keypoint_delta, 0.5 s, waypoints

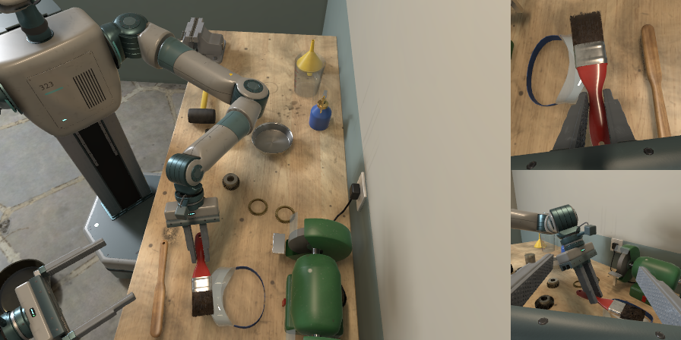R -298 729 258, 80 7 60, 59 10 -80, 128. L -150 912 360, 6 88 -47, -99 1 -13, 23. Camera 1034, 0 82 58, 100 0 0

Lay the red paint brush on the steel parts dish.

R500500501501500499501500499 L583502695515501505470501497
